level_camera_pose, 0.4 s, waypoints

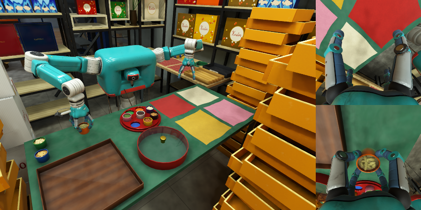R -356 545 665, 0 100 0, 5 0 100, 49, tips 0 -30 123, 30 0 123, 0 32 123, -32 0 123. L 222 438 1143, 0 100 1, -81 0 -59, 126, tips 0 73 123, 73 0 123, 0 -73 123, -73 0 123. Base. Camera 648, 2 52 85, 100 -4 0
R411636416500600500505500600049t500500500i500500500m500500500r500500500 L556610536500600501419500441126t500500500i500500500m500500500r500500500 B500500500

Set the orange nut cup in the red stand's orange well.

R437636448500600501493499600034t500510497i488500496m500486495r513500496
